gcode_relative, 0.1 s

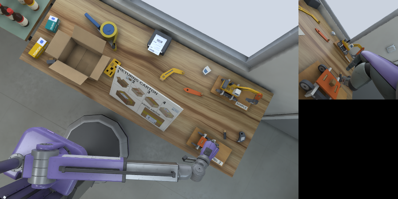R 461 -686 160, 21 -28 -94, 97 -1 22, 6, tips 15 29 122, 15 65 123, 6 36 87, -9 32 78, -18 32 70. Base. Camera 419 -329 1416, 10 4 -99, 44 -90 1

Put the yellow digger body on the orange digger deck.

G91 G1 X4.1 Y6.4 Z5.6 A-3.2 B-1.8 C0.7 S6.9
